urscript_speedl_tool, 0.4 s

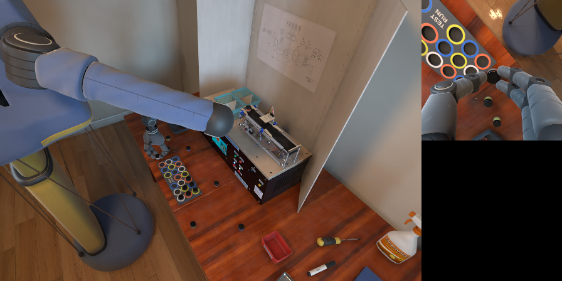R -292 998 884, 0 100 1, -96 0 27, 18, tips 0 -21 176, 15 20 178, -15 20 178. Base. Camera 1077, 0 71 71, 100 -1 0

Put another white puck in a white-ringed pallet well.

speedl(in_tool([0.159, -0.173, -0.001, 0.02, 0.01, 0.02]), a=5)
rq_move(250)
set_thumb([0.000, 0.000, 0.000])
set_index([0.000, 0.000, 0.000])
set_middle([0.000, 0.000, 0.000])
set_base([0.000, 0.000, 0.000])
